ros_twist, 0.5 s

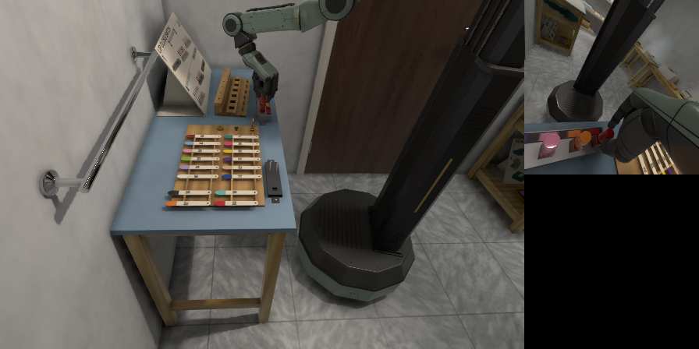R 538 -51 864, 1 0 -100, -92 39 -1, 11, tips 20 35 148, 21 78 150, 8 52 90, -13 49 79. Base. Camera 396 947 1415, 9 -71 -69, -98 -18 6

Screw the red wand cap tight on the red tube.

twist: {linear: {x: 0.002, y: 0.000, z: -0.002}, angular: {x: 0.00, y: 0.01, z: -0.06}}
gripper: {position: 0.004}
thumb: {thumb_x: -0.002, thumb_y: 0.009, thumb_z: 0.000}
index: {index_x: 0.000, index_y: -0.011, index_z: 0.000}
middle: {middle_x: 0.000, middle_y: 0.000, middle_z: 0.000}
ring: {ring_x: 0.000, ring_y: 0.000, ring_z: 0.000}
cmd_vel: {linear: {x: 0.000, y: 0.000}, angular: {z: 0.000}}
